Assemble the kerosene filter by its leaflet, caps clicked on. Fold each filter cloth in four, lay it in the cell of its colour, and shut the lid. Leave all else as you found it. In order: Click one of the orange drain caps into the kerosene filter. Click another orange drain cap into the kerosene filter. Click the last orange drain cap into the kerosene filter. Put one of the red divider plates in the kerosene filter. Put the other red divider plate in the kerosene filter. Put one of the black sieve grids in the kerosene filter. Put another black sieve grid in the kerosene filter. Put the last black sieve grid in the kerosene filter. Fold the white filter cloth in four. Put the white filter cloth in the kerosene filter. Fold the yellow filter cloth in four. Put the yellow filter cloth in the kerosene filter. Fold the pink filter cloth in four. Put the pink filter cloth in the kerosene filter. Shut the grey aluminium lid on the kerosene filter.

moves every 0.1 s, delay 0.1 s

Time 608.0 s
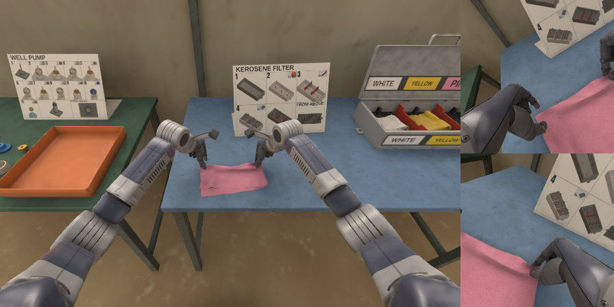C545 R528650381479596484502517599000t515538625i517552626m506545563r490543556l478542551e572610293 L477644377520598492499492400017t515476624i515430626m506457574r490459566l479461560e423612293 E500545

L507498472513500500500
L508498473513500500500
L508500473512500500500
L507502474510500500500e504519466
L507507477507500500500e505515472
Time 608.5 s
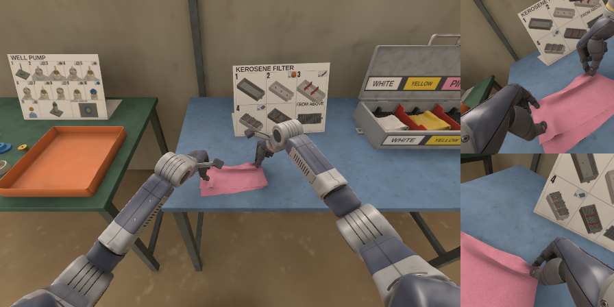C545 R528651381479596484502517599000t515538625i517552626m506545563r490543556l478542551e572610293 L480643363521596516499516401017t515476624i515430626m506457574r490459566l479461560e421626274 E500545

L508512481
L506514487
L503513494
L501510498
L500506499
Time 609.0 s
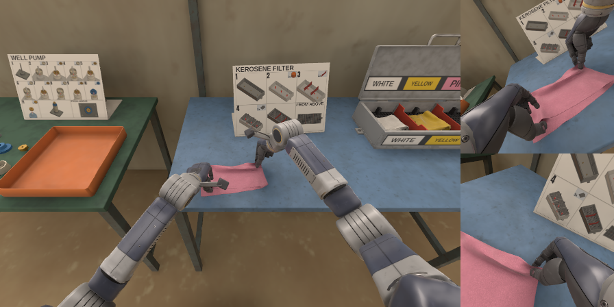C545 R528651381479596484502517599000t515538625i517552626m506545563r490543556l478542551e572610293 L483650356521596520499521402017t515476624i515430626m506457574r490459566l479461560e424632263 E500545

L500503499
hold
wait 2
L500501500
L500502501
L500501502
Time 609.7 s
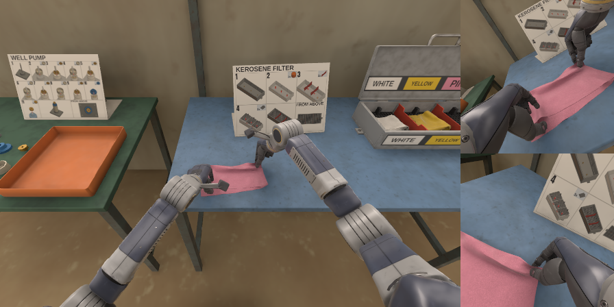C545 R528650381479596484502517599000t515538625i517552626m506545563r490543556l478542551e572610293 L483651356521596520499520402017t515476624i515430626m506457574r490459566l479461560e425633262 E500545

L500500503
L500500503
L500500502
L499500502
L499500503
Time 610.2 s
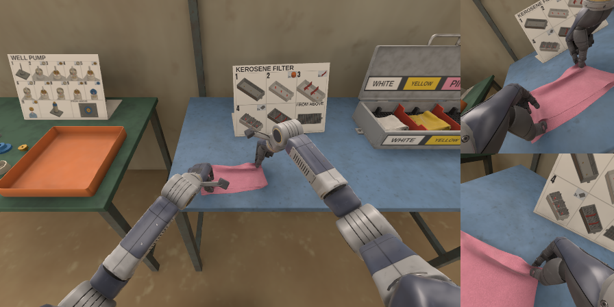C545 R528651381479596484502517599000t515538625i517552626m506545563r490543556l478542551e572610293 L483651358521596520499520402017t515476624i515430626m506457574r490459566l479461560e424632264 E500545

L500500503
L500500502
L500500501
Lt499500500
hold
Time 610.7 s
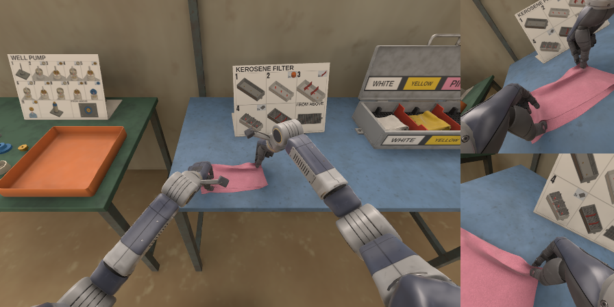C545 R528651381479596484502517599000t515538625i517552626m506545563r490543556l478542551e572610293 L483651360521596520499520402017t515476624i515430626m506457574r490459566l479461560e424631265 E500545

hold
L500499499t499499500
hold
L499499501
L499499502499500500500
L500499503498500500500
L500499503498500500500t501501500
L500500503498500500500
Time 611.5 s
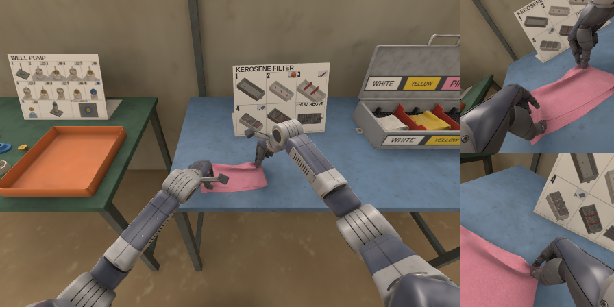C545 R528650381479596484502517599000t515538625i517552626m506545563r490543556l478542551e572610293 L483651361521596518499518402016t514475624i515430626m506457574r490459566l479461560e424630267 E500545

L500500503498500500500
L500499502497500500500
L500499501
L500500500499500500500
hold
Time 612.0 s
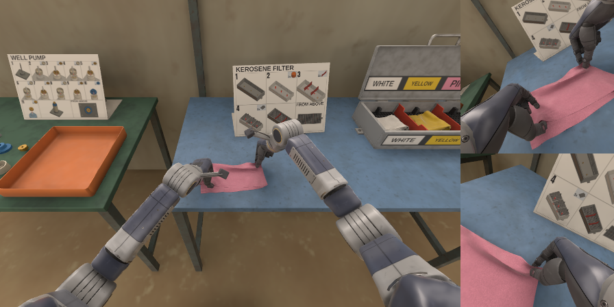C545 R528651381479596484502517599000t515538625i517552626m506545563r490543556l478542551e572610293 L483652362521597514499514401017t515476624i515430626m506457574r490459566l479461560e423628271 E500545

L500499499
hold
Lt500496500i500505500
L500500500497500500500t500495500i500506500
L500501501493500500500t500495500i500506500
L500501501492500500500t499495500i500506500
L500500500494500500500t500496500i501506500
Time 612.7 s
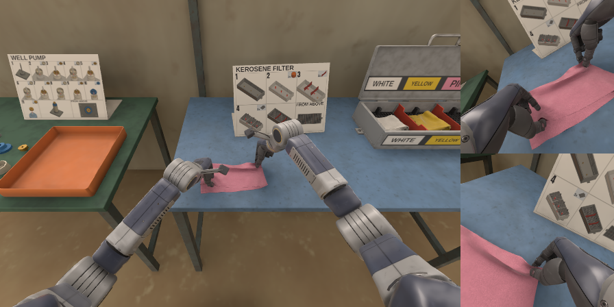C545 R528650381479596484502517599000t515538625i517552626m506545563r490543556l478542551e572610293 L483652363521598507499507400009t515471624i515436626m506457574r490459566l479461560e423627274 E500545

L500499499497501500500t500496500i501506500
Lt500496500i501506500
Lt500495500i500506500
Lt500495500i501506500
Lt500495500i501507499
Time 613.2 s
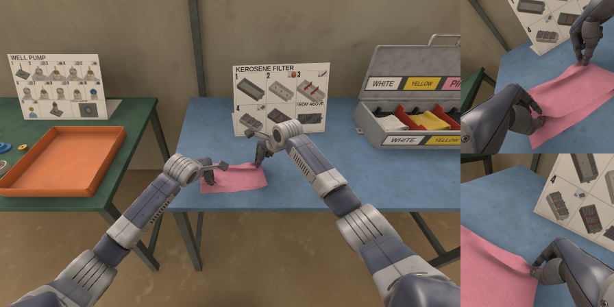C545 R528650381479596484502517599000t515538625i517552626m506545563r490543556l478542551e572610293 L483652363521598503498503400000t515464625i516445626m506457574r490459566l479461560e423625277 E500545

Lt500495500i501506498
Lt500494499i501506498
Lt500496499i500503499
Lt501486496i502511496m500500499r500500499l500500499
Lt502478492i503519492m500500497r500500497l501500497
Lt502473490i504524489
Lm500500497r500500497l501499497
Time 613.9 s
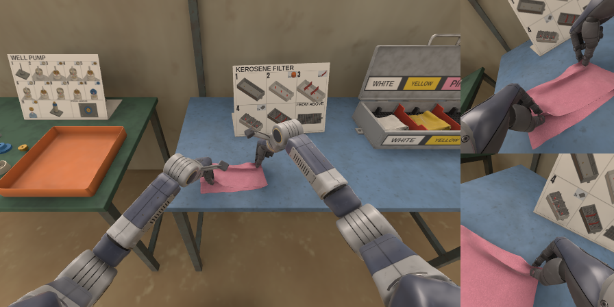C545 R528651381479596484502517599000t515538625i517552626m506545563r490543556l478542551e572610293 L483652363521598503498503400000t515463625i518450625m506457573r490459565l479461559e423625277 E500545

Lm500500497r500500497l501500497
Lm500500497l500500498
Lm500500497r500500497l500500498
Lm500500497l500500498
Lt503473488i505526487m500500497r500499497l500499498
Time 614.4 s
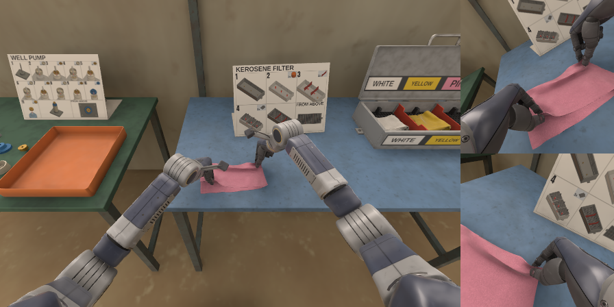C545 R528651381479596484502517599000t515538625i517552626m506545563r490543556l478542551e572610293 L483652363521598503498503400000t515462625i517449625m506457568r490460560l479460554e423625277 E500545

L500499499t503472488i505527486m500500497l500499498
L500497499r500499498l500499498
L500495499t503472488m500499498
L501493499r499499499l500499499
L501491499m500499499e497495506
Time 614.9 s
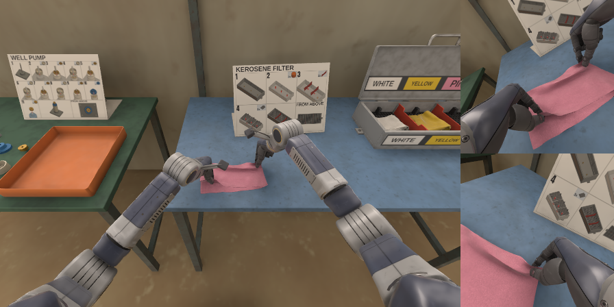C545 R528651381479596484502517599000t515538625i517552626m506545563r490543556l478542551e572610293 L483651363521598503498503400000t515461625i517448626m506456564r490459557l478459551e423625277 E500545

L501489498m500499499r500499499
L501488497r500499499
L501488496
L501490495
L502492493
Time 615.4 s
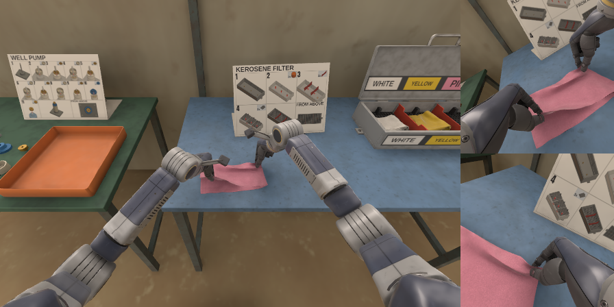C545 R528651381479596484502517599000t515538625i517552626m506545563r490543556l478542551e572610293 L484645362521598503498503400000t515461625i517448626m506455562r490457556l478458551e422623279 E500545

L502495491501500500500
L501498490502500500500
L501502489503500500500
L501505490504500500500
L500505491503500500500
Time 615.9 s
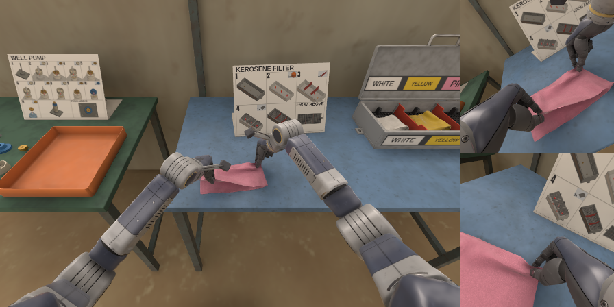C545 R528651381479596484502517599000t515538625i517552626m506545563r490543556l478542551e572610293 L485644357521598506498507400000t515461625i517448626m506455562r490457556l478458551e422625276 E500545

L500504493502500500500
L501502495502500500500
L500501497
L500501498
hold
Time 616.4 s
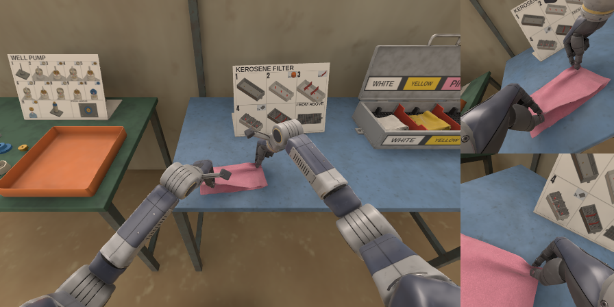C545 R528651381479596484502517599000t515538625i517552626m506545563r490543556l478542551e572610293 L485646355521597510498510401000t515461625i517448626m506455562r490457556l478458551e423629270 E500545

hold
hold
L500503497502500500500
L500506496504500500500
L500508496505500500500
L500508496505500500500
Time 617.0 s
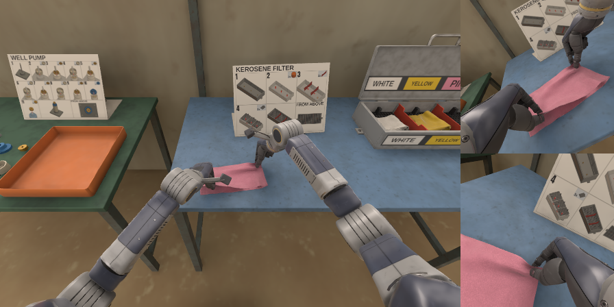C545 R528651381479596484502517599000t515538625i517552626m506545563r490543556l478542551e572610293 L485648354521597512498513401000t515461625i517448626m506455562r490457556l478458551e423630267 E500545

L501507497
L500505498e499500497
hold
hold
hold
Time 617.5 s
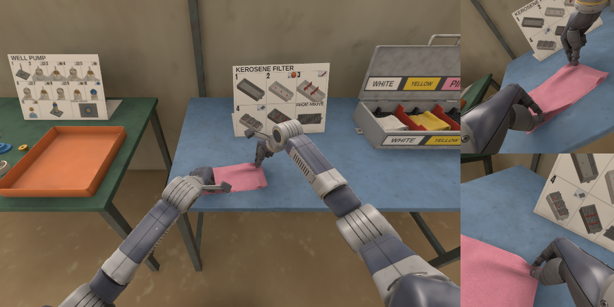C545 R528651381479596484502517599000t515538625i517552626m506545563r490543556l478542551e572610293 L485651353521596516498517401000t515461625i517448626m506455562r490457556l478458551e424632262 E500545

hold
L500499498t503475489i505525488m500500501r500500501
Lt502489495i502511495m500501505r500501504l501502502
L500499496t500504498i499494499m500502510r500502508l500501504
L500499494t500509499i498486500m500500508r500501506l500502505
L500499492t500510500i498486500
L500499492i499491500m500500502r500500502l500500502
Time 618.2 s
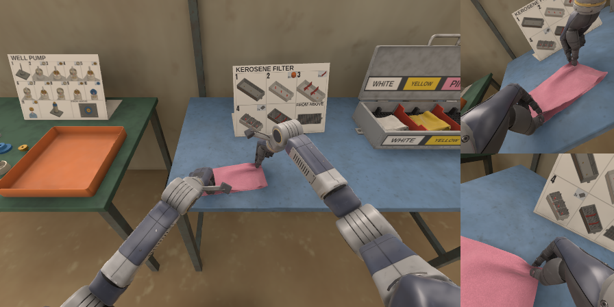C545 R528651381479596484502517599000t515538625i517552626m506545563r490543556l478542551e572610293 L485651352521596516498517401000t515464623i516443625m506456571r490459563l478460555e425633261 E500545

L500499491t500503501i500498500r500500502l501500502
L500499490i500501500
L500499490t500499500m500500501r500501501l501500502
L500497491m500500501r500501501
L500494493
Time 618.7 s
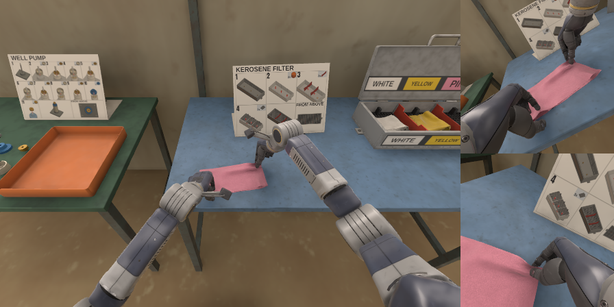C545 R528651381479596484502517599000t515538625i517552626m506545563r490543556l478542551e572610293 L485651348521596516498517402010t515471625i515436625m506456573r490459565l479461558e427635256 E500545

L499489494l500500501
L492483497497500500500
L484479500493500500500
L477477505491500500500e478483533
L474477509491500500500
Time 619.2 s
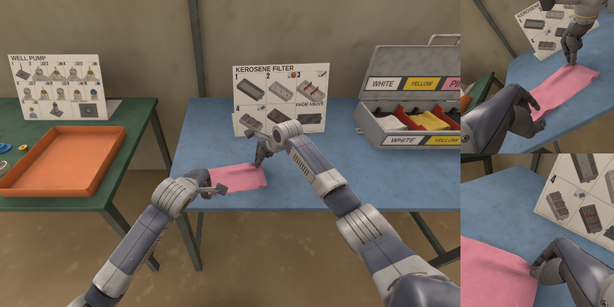C545 R527651381479596484502517599000t515538625i517552626m506545563r490543556l478542551e572610293 L481644346521597512498512401009t515470624i515436625m506456574r490460566l479461560e424633260 E500545

L476481509494500500500
L482486506
L490492502
hold
hold
